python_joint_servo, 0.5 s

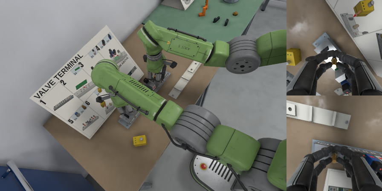R joints -24 16 35 60 124 143 44, 537 8 63, 0 0 -100, -24 97 0, 0, tips 18 -8 146, 18 6 145, -18 13 147, -18 -13 147. L joints 1 2 67 33 134 128 -87, 563 209 61, -1 0 -100, 77 -64 -1, 0, tips 19 5 144, 18 -4 144, -18 -12 146, -18 12 146. Torso joints 745. Base. Camera 228 330 699, 42 -28 -86, -77 -61 -18
right.servo_j([-0.425, 0.281, 0.610, 1.039, 2.159, 2.494, 0.777])
right.gripper.move(0.000)
right.move_thumb(0.018, -0.008, 0.146)
right.move_index(0.018, 0.006, 0.145)
right.move_middle(-0.018, 0.013, 0.147)
right.move_ring(-0.018, -0.013, 0.147)
left.servo_j([0.023, 0.040, 1.165, 0.574, 2.339, 2.240, -1.517])
left.gripper.move(0.000)
left.move_thumb(0.019, 0.005, 0.144)
left.move_index(0.018, -0.004, 0.144)
left.move_middle(-0.018, -0.012, 0.146)
left.move_ring(-0.018, 0.012, 0.146)
torso.move(0.745)
base.move(0.000, 0.000, 0.000)

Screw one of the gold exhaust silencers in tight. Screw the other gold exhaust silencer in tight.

right.servo_j([-0.427, 0.292, 0.591, 1.045, 2.159, 2.496, 0.856])
right.move_thumb(0.018, -0.005, 0.146)
right.move_index(0.018, 0.004, 0.144)
right.move_middle(-0.018, 0.005, 0.145)
right.move_ring(-0.018, -0.007, 0.144)
left.servo_j([0.023, 0.037, 1.169, 0.572, 2.350, 2.222, -1.584])
left.move_thumb(0.019, -0.003, 0.139)
left.move_index(0.018, 0.009, 0.136)
left.move_middle(-0.018, 0.010, 0.136)
left.move_ring(-0.018, -0.010, 0.136)
